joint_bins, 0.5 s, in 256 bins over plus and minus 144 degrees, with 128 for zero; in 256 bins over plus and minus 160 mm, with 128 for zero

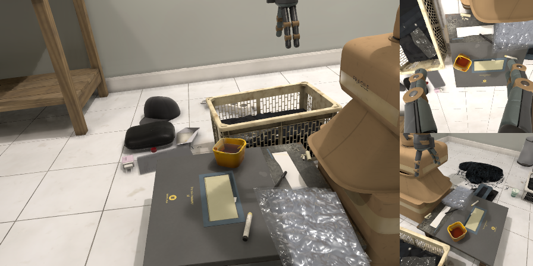R joints 34 22 111 -14 55 -138, 298 -160 510, 0 0 -100, 0 100 0, 106, tips 0 -63 122, 10 62 123, -10 62 123. Torso joints 18. Camera 525 676 708, 2 -89 -46, -99 4 -12

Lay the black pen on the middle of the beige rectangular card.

128 128 128 128 128 128 255 128 128 128 128 128 128 128 128 128 121
